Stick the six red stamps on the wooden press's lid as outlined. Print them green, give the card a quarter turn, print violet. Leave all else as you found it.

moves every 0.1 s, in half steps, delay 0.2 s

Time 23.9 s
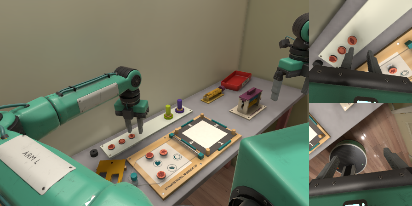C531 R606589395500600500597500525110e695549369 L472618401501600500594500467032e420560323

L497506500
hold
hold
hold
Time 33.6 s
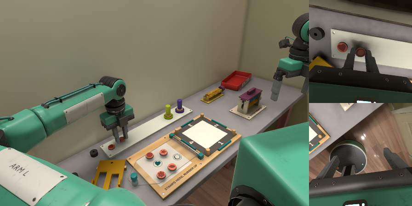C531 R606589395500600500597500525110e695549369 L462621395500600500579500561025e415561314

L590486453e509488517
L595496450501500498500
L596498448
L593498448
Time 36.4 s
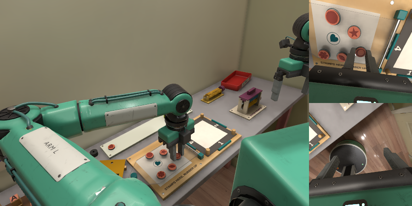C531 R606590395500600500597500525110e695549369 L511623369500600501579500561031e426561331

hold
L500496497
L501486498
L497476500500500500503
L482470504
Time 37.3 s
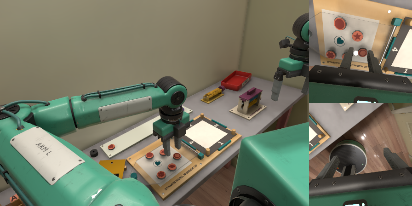C531 R607589395500600500597500525110e695549369 L503617372500600501579500561035e422559325

L397500531e469500448
L397498531e474500452
L400500531e479500458
L403500531
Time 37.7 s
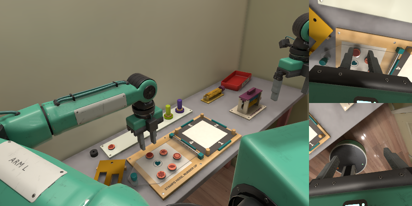C531 R606589395500600500597500525110e695549369 L482616379500600500579500561035e415558313

L401498532
L404504529499498502500
L412510528
L440522519
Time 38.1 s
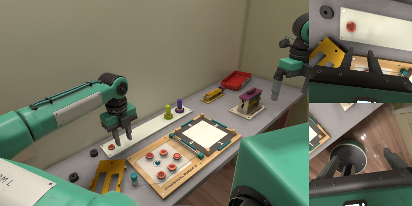C531 R606589395500600500597500525110e695549369 L460617386500600500579500562035e411560306

L470528509
L489518501
L498504499
hold
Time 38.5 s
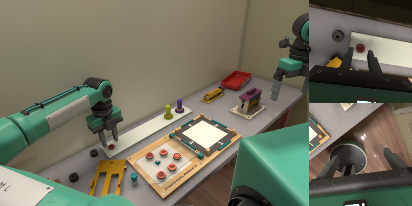C531 R606589395500600500597500525110e695549369 L451622389500600500579500562035e411562305

hold
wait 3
L504498498
hold
L501498498
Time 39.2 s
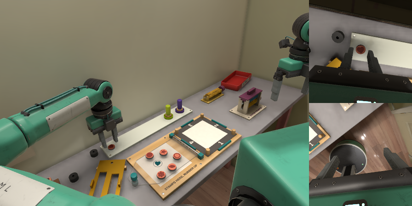C531 R606589395500600500597500525110e695549369 L452622389500600500579500562035e411562305

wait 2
L500512497
L500524497500502500500
L500522497
L500510497
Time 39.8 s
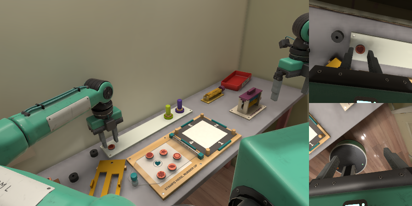C531 R606589395500600500597500525110e695549369 L452624389500600500579500562035e411563305

L501502498
L501500498
L501500498500500500488
hold
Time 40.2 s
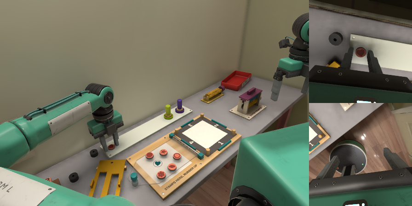C531 R606589395500600500597500525110e695549369 L452626389500600500579500561035e411563305

hold
hold
L500496497e499494502
L500484497502502501500e500490500
L502470497502508501500e500490500
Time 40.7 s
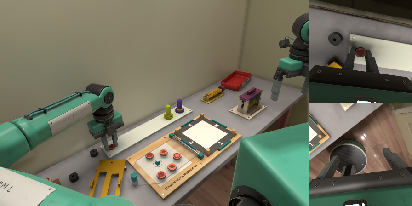C531 R606589395500600500597500525110e695549369 L452626389500600500579500561025e411564305

L516458489500522500500e500488500
Re499500502 L533454480500532500500e502484501
L552464469500538500500e500488500
L566478460498538499500e502490504
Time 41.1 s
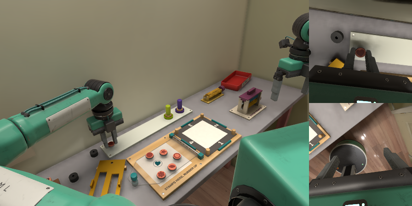C531 R606589395500600500597500525110e695549369 L454620387500600501585500552025e411560304

L572488457498538499500
L574496454500540500500
L573498455500538500500
L573498455500538500500
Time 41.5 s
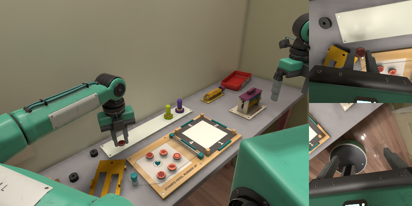C531 R606589395500600500597500525110e695549369 L468616379500600500597500526025e411559305

L573498455498538499500
L573500455498538499500
L568506459500538500500
L558510464500538500500
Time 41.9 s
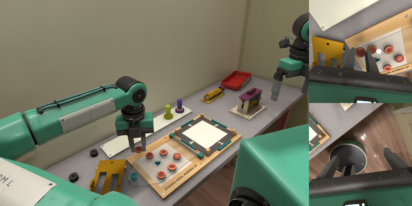C531 R606589395500600500597500525110e695549369 L484616370500600500600500497025e413559310

L538516477498538499500
L520520488498536499500e507506513
L506514492501522498500e502502504
hold
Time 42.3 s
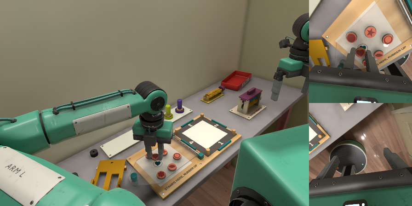C531 R606589395500600500597500525110e695550369 L494619364500600500595500469025e415560314

L498500499
hold
L500498500500500500500
hold
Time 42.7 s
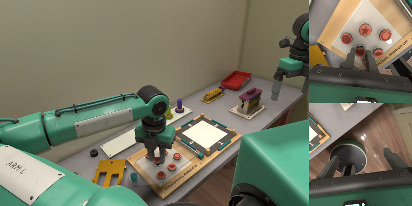C531 R606589395500600500597500525110e695548369 L494620363500600501593500463025e415560314

L501502498
L500510500
L500516500
L498516499
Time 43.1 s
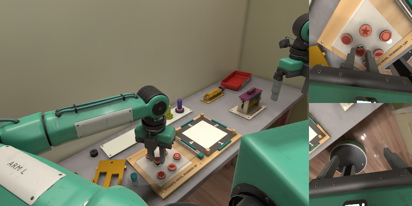C531 R606589395500600500597500525110e695548369 L495621363500600501593500462025e415561314

L500512497
L500508497
L500504497
L500500497497500500500
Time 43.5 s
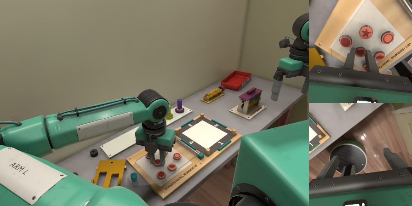C531 R606589395500600500597500525110e695548369 L495623364500600501593500463025e415562314

L500498497497500500507
L500496497500500500500
hold
hold
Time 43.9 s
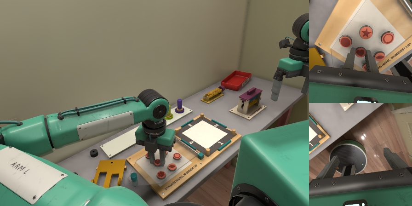C531 R606590395500600500597500525110e695548369 L494623364500600500593500463032e415562314

L501494498
L501482498
L502470504500498500504
L502460514500494500500
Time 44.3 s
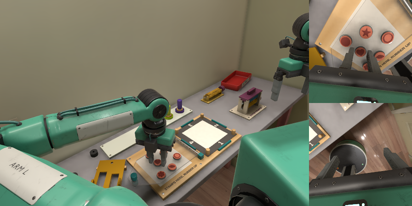C531 R606589395500600500597500525110e695548369 L495622363500600500593500463032e415561314

L507458536500492500500
L514466567500492500500e530480546
L518474588500492500500e539482561
L519480596500492500500e545488563
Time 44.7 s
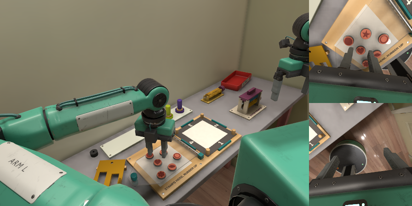C531 R606589395500600500597500525110e695549369 L496614369500600500594500466036e419557320

L521484597502492501500
L520490594502492501500
L519486596503490500500
L519488596501490498500
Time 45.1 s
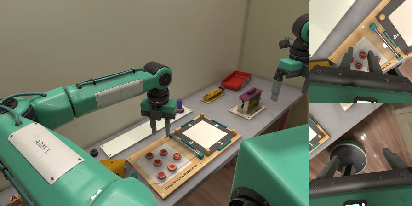C531 R606590395500600500597500525110e695549369 L500611390500600499596500472036e429555333

L518486598500492500500
L518488598502492501500e565490556
L519490596502492501500
L517490592502492501500
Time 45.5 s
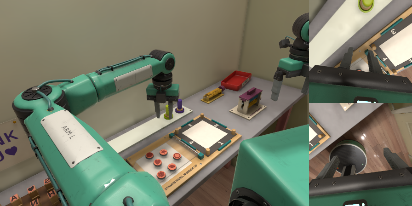C531 R606589395500600500597500525110e695549369 L504608412500600499598499479036e441554345

L514498577502490501500
L508506552503490500500
L503508528503494500500
hold
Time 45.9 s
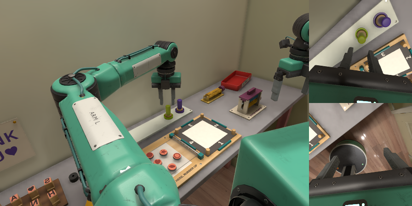C531 R607590395500600500597500525110e695549369 L508606430500600499599500486036e454555354

hold
L498500499
L498500499
L498510499
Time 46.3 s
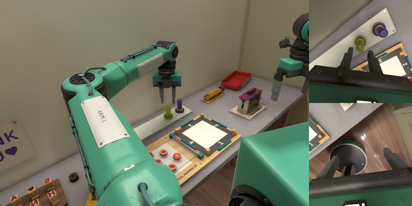C531 R607589395500600500597500525110e695549369 L508607432500600500599500487036e455555355

L497530498
L497544498
L498546496e500520500
L500534497
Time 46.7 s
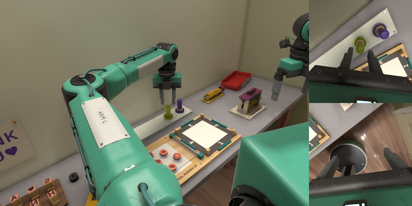C531 R607589395500600500597500525110e695549369 L508612433500600500599500487036e455558355

L500518497
hold
hold
L497498498500498500483
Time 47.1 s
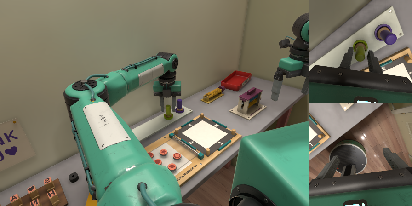C531 R607589395500600500597500525110e695549369 L508618433500600500599500487036e455560355

hold
hold
hold
L500496497
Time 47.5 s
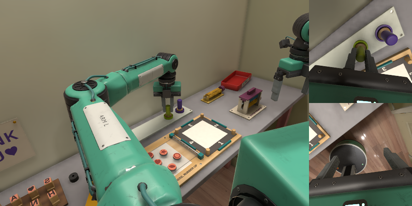C531 R607589395500600500597500525110e695549369 L508618433500600500599500488021e455560355

L500486497502500501497
L500472497
L500454487
L501442470
L501454437
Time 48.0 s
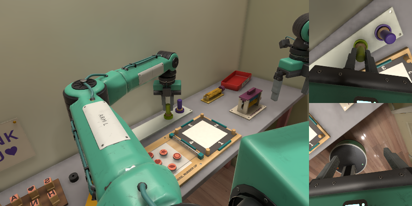C531 R607590395500600500597500525110e695549369 L508615432499600500599501488021e454557355

L501476407e444484461
L502490390e441492459
L503496388498500499500e443494456
L506500388
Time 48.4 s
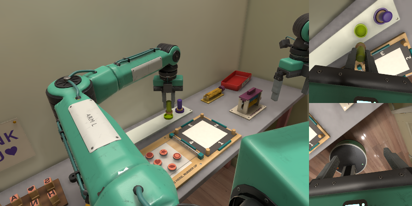C531 R607590395500600500597500525110e695549369 L508607418499600501599501488021e443554347

L505502390
L505496392
L505498390
L505500392498500499500e467496464
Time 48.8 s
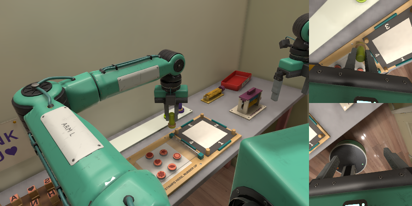C531 R607589395500600500597500525110e695549369 L510607394499600501599501488021e433553338

L505504400
L504514427
L500524457
L500518480
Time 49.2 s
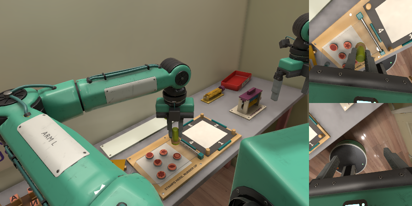C531 R606589395500600500597500525110e695549369 L511608373500600501599501488021e427553331

L501506493
hold
hold
hold
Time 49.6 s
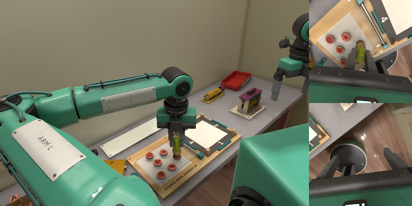C531 R606589395500600500597500525110e695549369 L511611369500600500599500488021e426555330

hold
hold
L498500499
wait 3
L500512497
L500526497
L500522497
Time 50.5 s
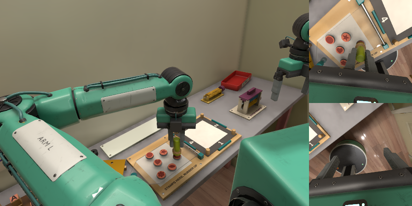C531 R606589395500600500597500525110e695549369 L511611369500600500599500488021e426555330

L500506497
L500494497
L497480490
L480478454
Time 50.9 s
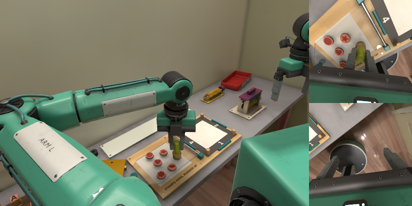C531 R606589395500600500597500525110e695549369 L511614369500600500599500488021e426556330

L465492422e459492442
L469512438e469502455
L487522477
L498520499
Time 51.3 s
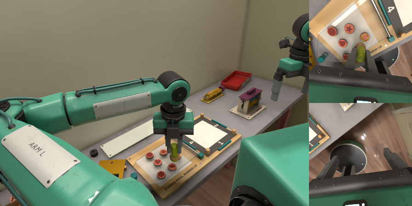C531 R606589395500600500597500525110e695549369 L506612359500600500599500488021e420555322

L502506501
L500494500
L495480496
L468478473
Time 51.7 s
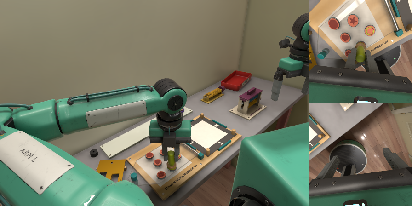C531 R606589395500600500597500525110e695549369 L505614358499600500599501488021e420556322

L442492450
L454512462
L481524485
L500520500
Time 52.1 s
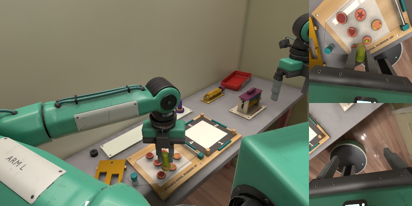C531 R606589395500600500597500525110e695549369 L498612352500600500599500488021e413557310

L502506501
L502492501
L499480507
L493480545
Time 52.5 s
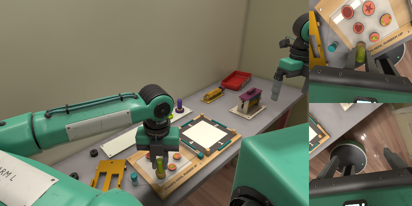C531 R606589395500600500597500525110e695549369 L497614351500600500599500488021e413557310

L484492579e515492527
L488512561
L496522522
L500516500
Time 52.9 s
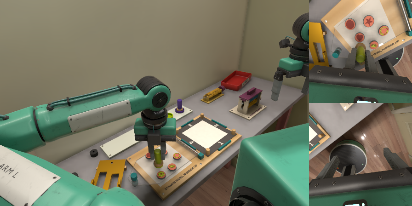C531 R606589395500600500597500525110e695549369 L495612360500600500599500488021e415556313

hold
L501492496
L496478502
L474478530
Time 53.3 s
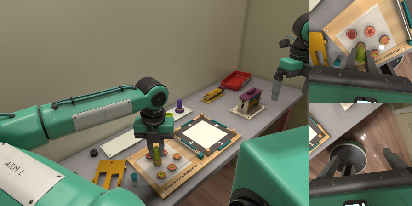C531 R606589395500600500597500525110e695549369 L494614364500600501599500488021e415557314

L454492556
L463512545
L486524515
L498520499
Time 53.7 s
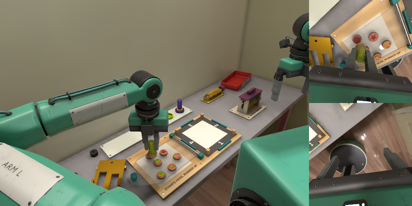C531 R606589395500600500597500525110e695549369 L488612371500600500599500488021e415557313

L501504496
L500490497
L508478499
L548478507e524486544
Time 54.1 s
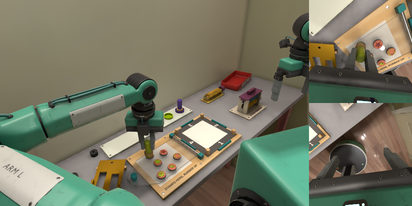C531 R606589395500600500597500525110e695549369 L487614372500600501599500488021e415558313

L583492514e543484572
L567512512e536500558
L526526502e514514524
L500518497
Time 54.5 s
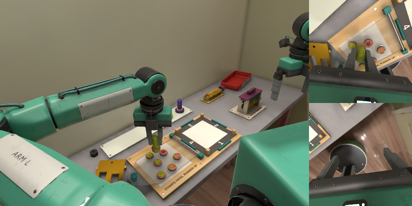C531 R606590395500600500597500525110e695549369 L499612374500600500599500488021e421556324

hold
L497488498
L499470507
L505460539
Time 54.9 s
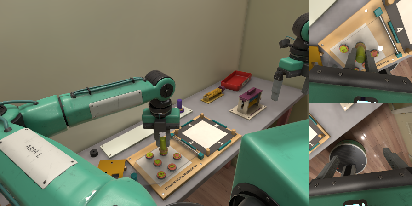C531 R607589395500600500597500525110e695548369 L500614375500600500599500488021e421557324

L511462574
L515478595
L516492606e551492558
L515498608
